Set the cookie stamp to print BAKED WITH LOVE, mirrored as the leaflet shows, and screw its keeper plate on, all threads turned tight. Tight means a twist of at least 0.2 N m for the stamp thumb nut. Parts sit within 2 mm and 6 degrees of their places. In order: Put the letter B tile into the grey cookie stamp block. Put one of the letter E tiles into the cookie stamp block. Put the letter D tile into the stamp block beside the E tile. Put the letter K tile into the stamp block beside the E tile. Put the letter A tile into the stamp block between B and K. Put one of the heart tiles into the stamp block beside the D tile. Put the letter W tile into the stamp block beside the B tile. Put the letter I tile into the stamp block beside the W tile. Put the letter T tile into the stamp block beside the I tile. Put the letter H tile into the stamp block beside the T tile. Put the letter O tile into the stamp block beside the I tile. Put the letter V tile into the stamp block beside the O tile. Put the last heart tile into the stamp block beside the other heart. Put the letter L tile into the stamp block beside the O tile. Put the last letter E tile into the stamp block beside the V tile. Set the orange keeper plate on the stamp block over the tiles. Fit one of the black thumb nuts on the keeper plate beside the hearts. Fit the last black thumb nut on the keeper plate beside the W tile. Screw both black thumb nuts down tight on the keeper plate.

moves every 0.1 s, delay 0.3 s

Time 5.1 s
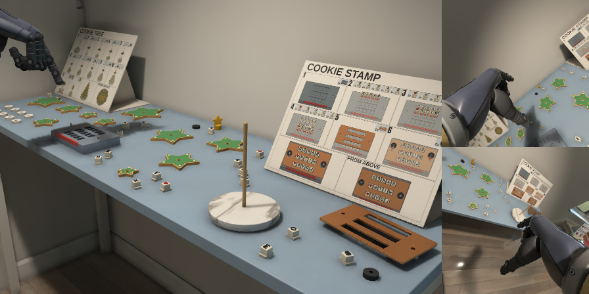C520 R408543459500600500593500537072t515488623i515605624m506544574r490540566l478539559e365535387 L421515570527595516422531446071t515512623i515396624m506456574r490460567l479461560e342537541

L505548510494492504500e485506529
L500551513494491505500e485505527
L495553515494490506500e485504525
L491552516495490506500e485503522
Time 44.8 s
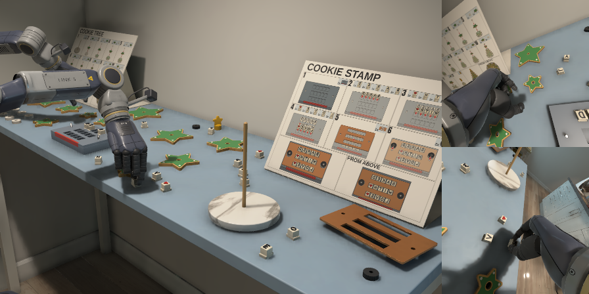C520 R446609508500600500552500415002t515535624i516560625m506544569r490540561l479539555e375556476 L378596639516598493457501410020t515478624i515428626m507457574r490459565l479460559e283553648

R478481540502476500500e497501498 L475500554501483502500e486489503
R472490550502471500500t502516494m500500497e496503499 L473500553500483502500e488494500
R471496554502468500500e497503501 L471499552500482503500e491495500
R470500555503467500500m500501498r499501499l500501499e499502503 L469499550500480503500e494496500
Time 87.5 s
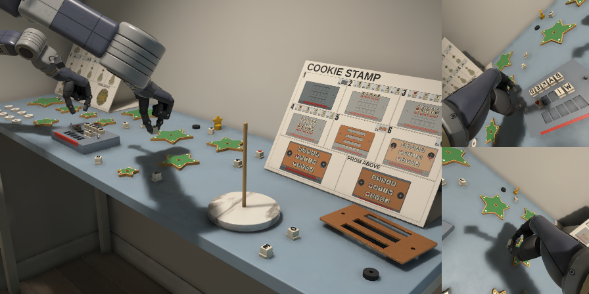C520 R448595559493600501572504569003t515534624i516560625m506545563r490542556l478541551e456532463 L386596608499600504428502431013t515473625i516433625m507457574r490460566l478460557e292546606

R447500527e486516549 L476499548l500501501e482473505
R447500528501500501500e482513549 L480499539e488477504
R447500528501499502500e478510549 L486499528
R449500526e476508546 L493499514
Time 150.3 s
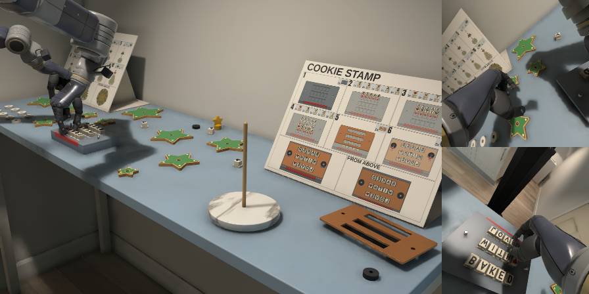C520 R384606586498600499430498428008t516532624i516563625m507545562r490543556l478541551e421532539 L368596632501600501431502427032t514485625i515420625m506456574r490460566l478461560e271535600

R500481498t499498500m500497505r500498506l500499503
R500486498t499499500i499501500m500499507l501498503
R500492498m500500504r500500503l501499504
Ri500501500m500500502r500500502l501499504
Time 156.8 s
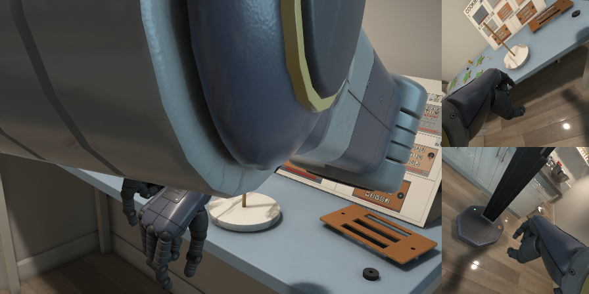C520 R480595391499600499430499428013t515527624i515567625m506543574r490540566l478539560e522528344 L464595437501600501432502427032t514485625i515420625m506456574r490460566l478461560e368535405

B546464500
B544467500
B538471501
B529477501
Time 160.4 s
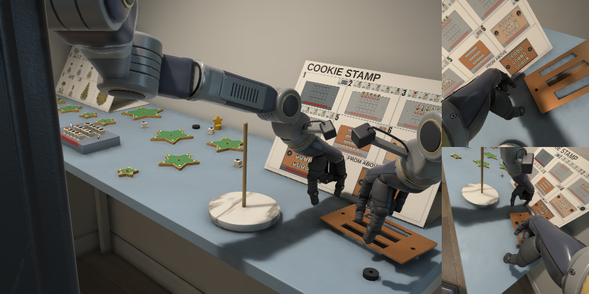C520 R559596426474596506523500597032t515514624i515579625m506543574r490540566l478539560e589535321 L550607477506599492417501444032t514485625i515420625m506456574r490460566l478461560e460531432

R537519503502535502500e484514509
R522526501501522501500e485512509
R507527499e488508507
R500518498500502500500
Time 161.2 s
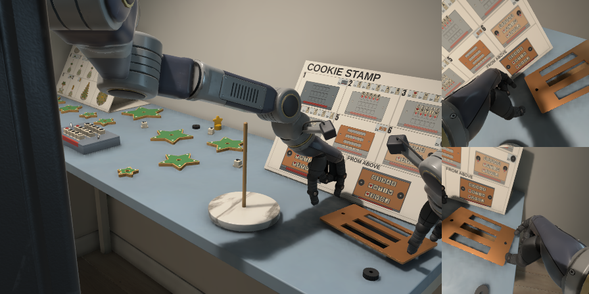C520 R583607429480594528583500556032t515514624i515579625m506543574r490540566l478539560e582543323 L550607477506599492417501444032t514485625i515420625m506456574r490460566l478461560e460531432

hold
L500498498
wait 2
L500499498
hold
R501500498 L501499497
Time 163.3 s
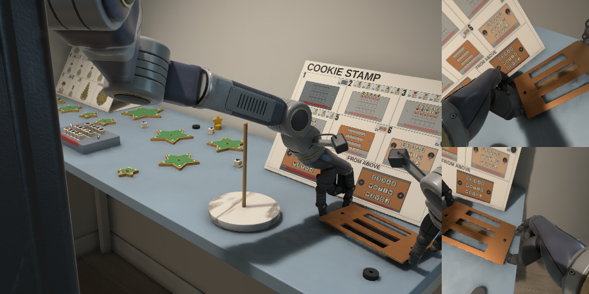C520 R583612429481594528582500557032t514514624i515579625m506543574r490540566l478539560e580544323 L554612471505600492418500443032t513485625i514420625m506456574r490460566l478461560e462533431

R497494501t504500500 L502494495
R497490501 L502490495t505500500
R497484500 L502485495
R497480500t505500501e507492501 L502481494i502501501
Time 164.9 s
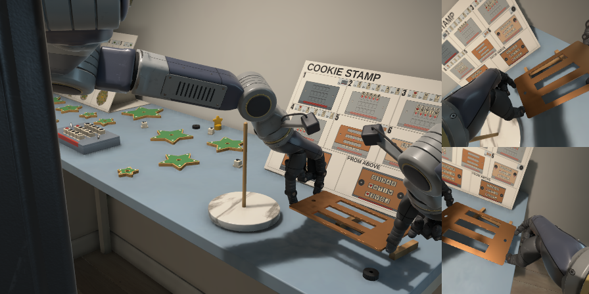C520 R567598418479594526578500563032t514514624i515579626m506543574r490540566l478539560e584546313 L533598457506600493423500436032t514486624i515421625m506456574r490460566l478461560e435529428

R474499485500497501500 L477499475499498499500
R481499489500497501500 L485499480499499500500t507500501
R488499494t509501500 L494499487
hold
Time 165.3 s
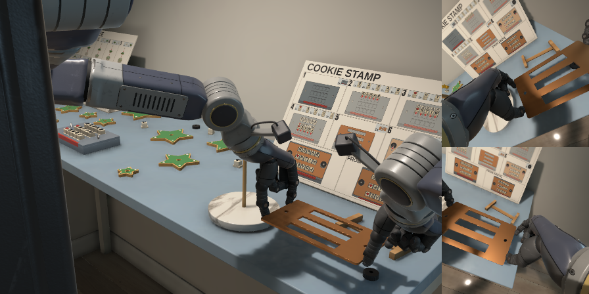C520 R553598408477594525573500568032t514514624i515579625m506543574r490540566l478539560e583550307 L517598445507600493428500431032t514486624i515421625m506456574r490460566l478461560e417533416

Rt509501501 Lt507499500
Ri501501501
hold
Rt509501500
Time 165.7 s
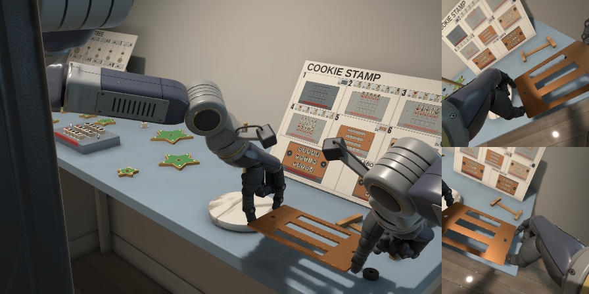C520 R550598406477594524572500569032t514514624i515579625m506543574r490540566l478539560e582551306 L514598442506600493428500430033t515486625i515421625m506456574r490460566l478461560e415533414

Ri501500500 B493505500
B482512500
B470521500
R489496500t510501500 B461527500
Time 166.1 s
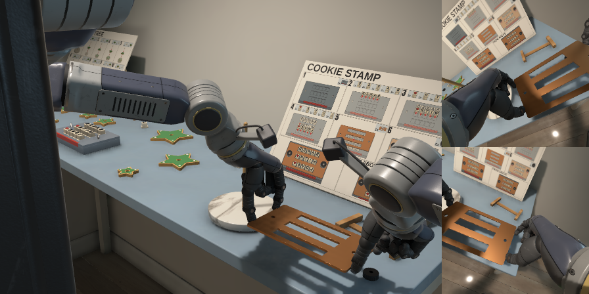C520 R550599406476594524572501570032t514514625i515580626m506543574r490540566l478539560e581551306 L514598442506600493428499430032t515486624i515421625m506456574r490460566l478461560e414533414

L497498494 B455532500
B453533500
Ri501500500 L504500495499500499500 B454532500
L507500495i501502500 B460528500
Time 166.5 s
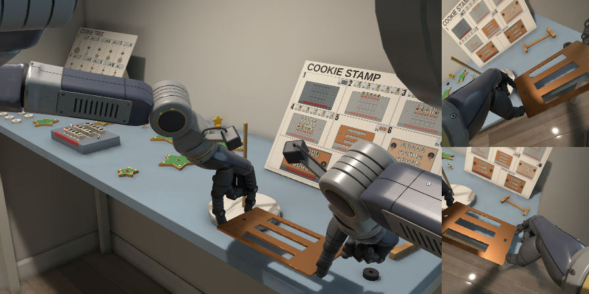C520 R530598402477594524572500570032t515514624i515579625m506543574r490540566l478539560e562551303 L494598439506600493428499430032t515485624i515420625m506456574r490460566l478461560e395533410

B469522500
Lt508500500 B479514500
R499500501501500501500
B499503500
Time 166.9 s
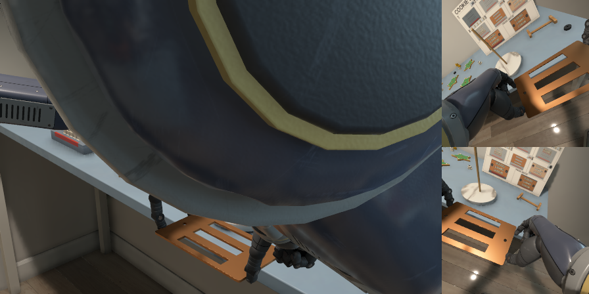C520 R508598399477594524572500570032t515514624i515579625m506543574r490540566l478539560e541551300 L472598436507600493429500430032t514486624i515421625m506456574r490460566l478461560e374533408

R500500501 B501507500
B501514499
B500520499
B500526500
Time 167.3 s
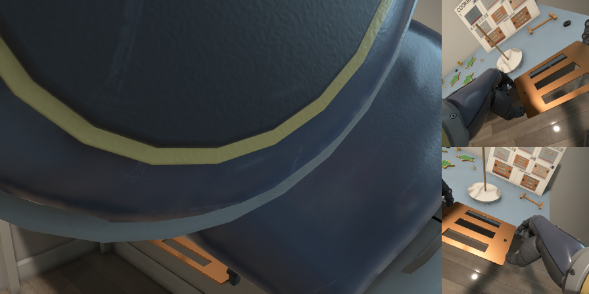C520 R506599399476594524572500570032t515514624i515579625m506543574r490540566l478539560e537551300 L470598436506600493429499430032t514486624i515421625m506456574r490460566l478461560e371533408

Rt511501499 B499531500
Lt509500500 B500536500
B500540500
Li502501500 B500545500
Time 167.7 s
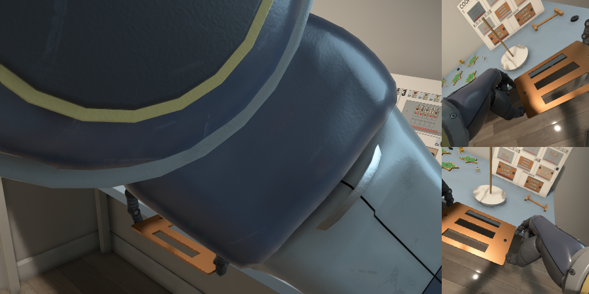C520 R498598407477594524572500570032t515514624i515579625m506543574r490540566l478539560e530551308 L462598444506600493429499430032t514486624i515421625m506456574r490460566l478461560e363533416

Rt511501500 Lt509499500 B500549500
Rt511501501 B501552500
B501556500
B500559499
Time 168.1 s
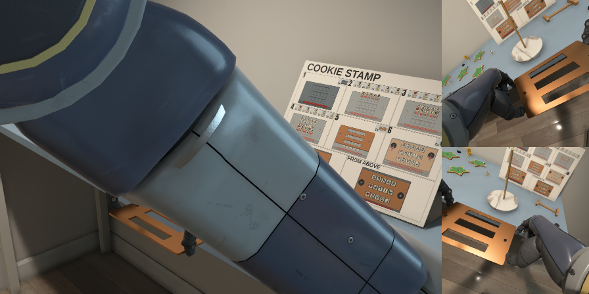C520 R487599419477594524572500570032t515514624i515579625m506543574r490540566l478539560e520551318 L451598456506600493429499430032t515486624i515421625m506456574r490460566l478461560e354533426

B500561499
B500563500
B500564500
B500565500
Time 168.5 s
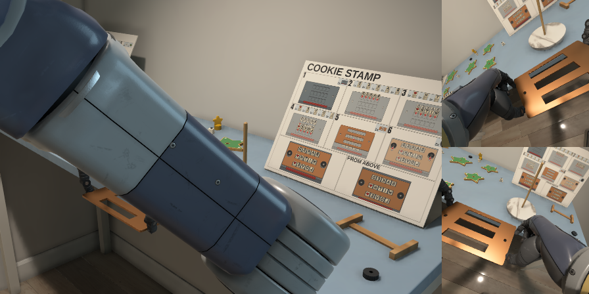C520 R467599440477594524572500569032t515514624i515579625m506543574r490540566l478539560e499551340 L431598477506600493428499430032t515486624i515421625m506456574r490460566l478461560e332533448

B500566500
B500566499
B500565499
Li501501500 B500563500
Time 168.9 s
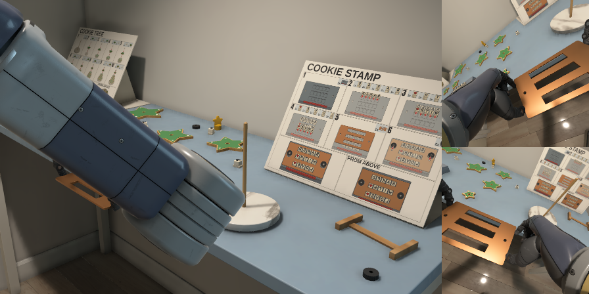C520 R448599461477594524572500570032t515514624i515579625m506543574r490540566l478539560e480551361 L412598497506600493428499430032t515486624i515421625m506456574r490460566l478461560e313533469

B500562500
Ri500500501 Lt509499500 B501560500
B501557500
B500553500
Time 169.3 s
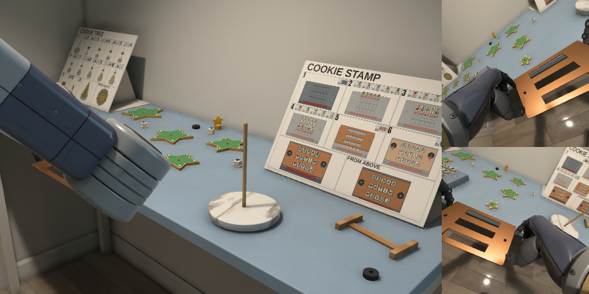C520 R431599479477594524572500569032t515514624i515579625m506543574r490540566l478539560e465551376 L395598515506600493428499430032t515486624i515421625m506456574r490460566l478461560e298533485

Ri501500500 B500550499
Ri501500499 B500547499
B500542500
B500537500
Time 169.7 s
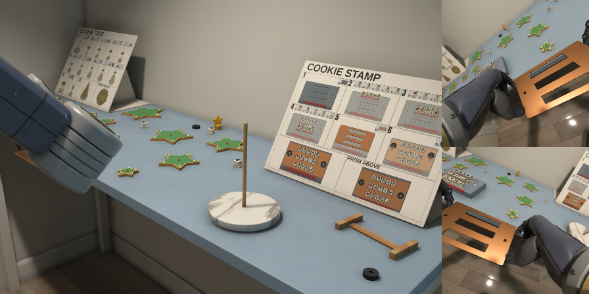C520 R414599497477594524572500569032t515514625i515579626m506543574r490540566l478539560e448551394 L378598533506600493428499430032t515486624i515421625m506456574r490460566l478461560e281533503

B500532500
B500527500
Lt510499500 B500522500
B500517500
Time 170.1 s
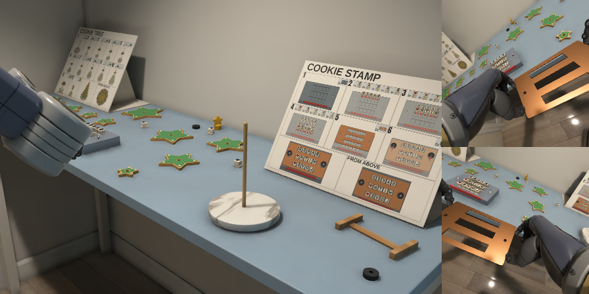C520 R402599509477594524572500569032t515514625i515579625m506543574r490540566l478539560e435551408 L366598546506600493428499430032t515486624i515421625m506456574r490460566l478461560e268533517

B500511500
hold
B504503500
B513506500
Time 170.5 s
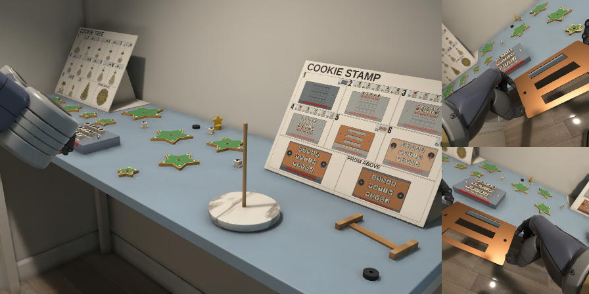C520 R395599516477594524572500569032t515514625i515579625m506543574r490540566l478539560e427551416 L359598553506600493428499430032t515486624i515421625m506456574r490460566l478461560e261533525

Rt511502499i501501500 Lt510500500 B525512500
B535517500
B543521500
B548524500
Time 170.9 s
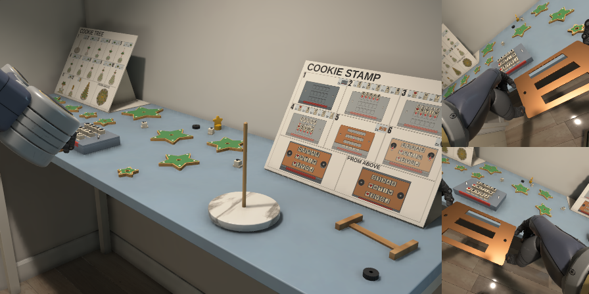C520 R397598520477594525572499569032t515514624i515579625m506543574r490540566l478539560e429551422 L361597557506600493428500430032t515486624i515421625m506456574r490460566l478461560e263533531

B551525500
B552525499
Rt510501501 B551525499
Ri500500501 B546523500
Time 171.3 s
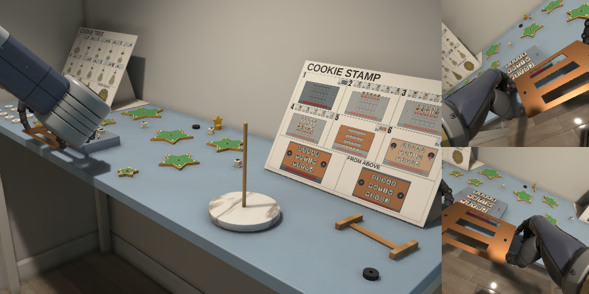C520 R406599543477594524572500569032t515515624i515580625m506543574r490540566l478539560e437551443 L370599580506600493428499430032t515486624i515421625m506456574r490460566l478461560e271533552

Rt511501501 B540520500
Ri500499500 Li501501500 B531515500
B521510500
B510505500
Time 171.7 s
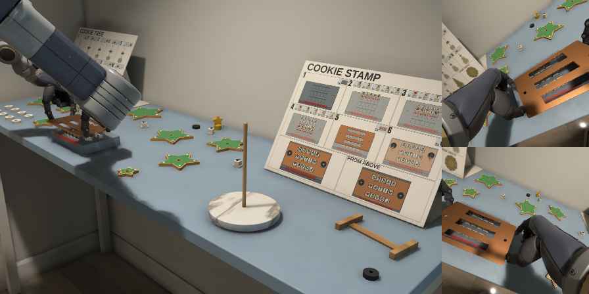C520 R413599563477594524572500569032t515515624i515580626m506543574r490540566l478539560e443551460 L377599600506600492428499431032t515486624i515421625m506456574r490460566l478461560e277533569

Ri501500500
hold
hold
hold
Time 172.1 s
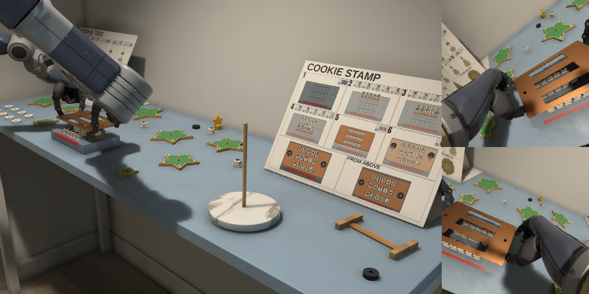C520 R416599570477594524572500569032t515514625i515579625m506543574r490540566l478539560e447551470 L380598607506600493428499431032t515486624i515421625m506456574r490460566l478461560e281533579

Rt511502499
Lt509499500
Ri501501500
Rt510501500
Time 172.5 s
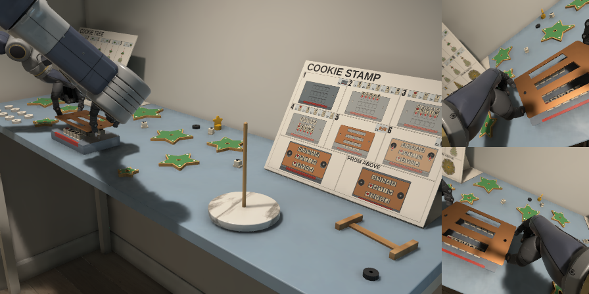C520 R416599570477594524572500569032t515514625i515579625m506543574r490540566l478539560e447551470 L380598607506600493428499431032t515486624i515421625m506456574r490460566l478461560e281533579

hold
hold
hold
hold
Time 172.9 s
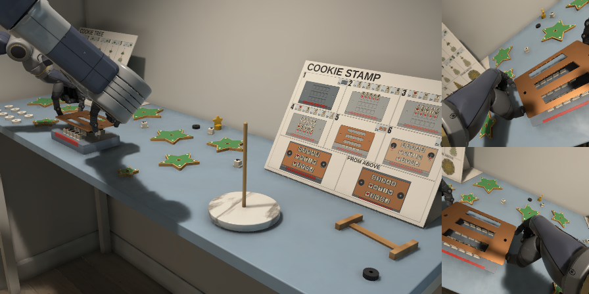C520 R416598570477594524572500569032t515514624i515580625m506543574r490540566l478539560e447551470 L380598607506600493428499431032t515486624i515421625m506456574r490460566l478461560e281533579

hold
R497505500 L506505494
R499511500i501500501 L508511495499501499500i501501501
R498509501501501501500 L507509495
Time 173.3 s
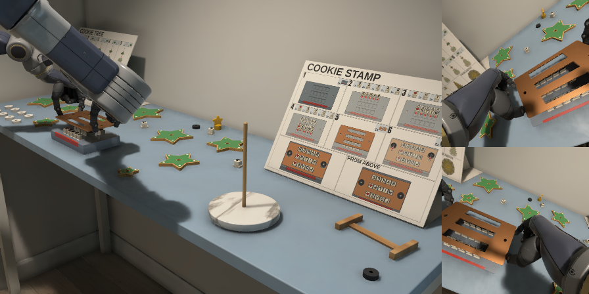C520 R416599570477594524572500569032t515514624i515580625m506543574r490540566l478539560e447551470 L380598607506600493428499431032t515486624i515421625m506456574r490460566l478461560e281533579

hold
Rt509501501
Ri500499500
Ri500499499 L503499493500500499500t508499500i501501499
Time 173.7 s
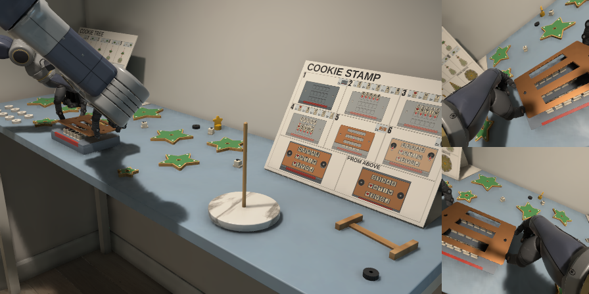C520 R417602570477594524573500569032t515515624i515580626m506543574r490540566l478539560e446552469 L381602608506600492427499431032t515486624i515421626m506456574r490460566l478461560e282535579

R492499500502500500500t509501500 L500499493500500498500
R488500500502500499500 L496500493501500497500
R486500500502500499500i501500500 L494500493
R487500500 L495500493
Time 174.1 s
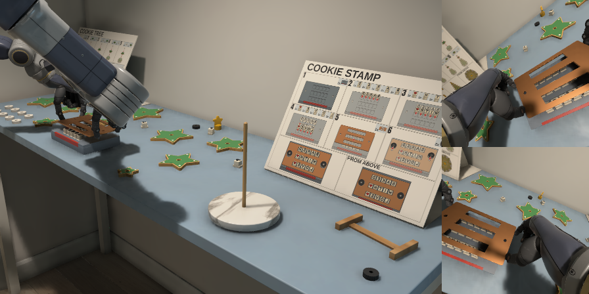C520 R416602570477594525573499569032t515514625i515579625m506543574r490540566l478539560e446553469 L380602607507600493427500431032t515486624i515421625m506456574r490460566l478461560e282535578

R490501500 L498502494
R494503500i501500500 L502503494
R496503501 L505503494
R497502501 L505502494t508499501
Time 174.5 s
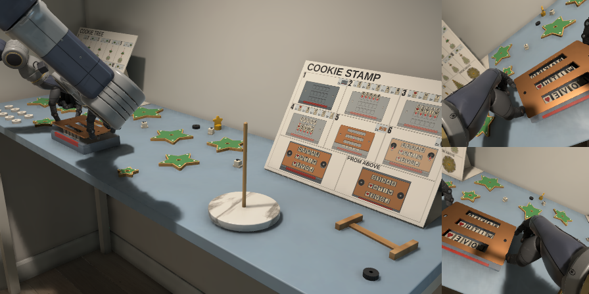C520 R413603570479594526573497569032t515514625i515579625m506543574r490540566l478539560e444554470 L377603607508600495428502431032t515486624i515421625m506456574r490460566l478461560e278535575

R495501500 L503501494
R493501499t509502499i501501500 L502501493
R494502500 L502501493t507499500
R496502501 L504502494
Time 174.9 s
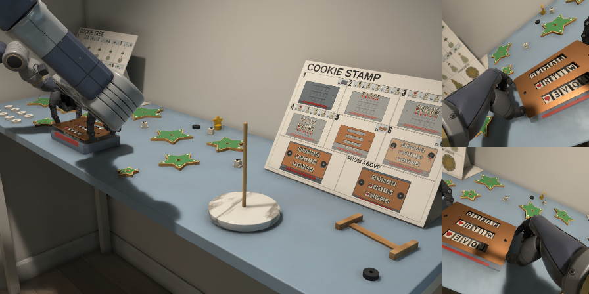C520 R413605570479594526573498569032t515514625i515579625m506543574r490540566l478539560e443554469 L377605607508600494428502431032t515486625i515421625m506456574r490460566l478461560e279536575

R497503501t508501500 L505504494i501501501
R496504500e500499503 L505504494
Rt508500501i500499501
hold
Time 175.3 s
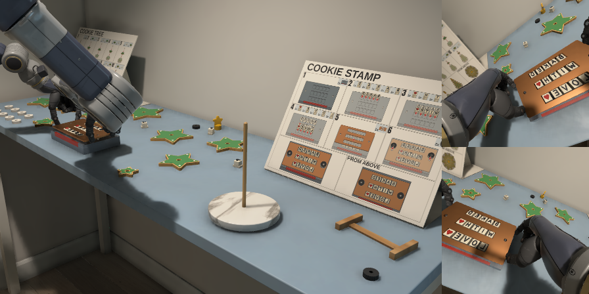C520 R413606570479594526573497569032t515515624i515580625m506543574r490540566l478539560e443555469 L377606607508600494428502431032t515485625i515420625m506456574r490460566l478461560e279537575

Lt507500500i502502500
R496501501i501499500
L503501495
R497501500t508499501 L502501495i502502499
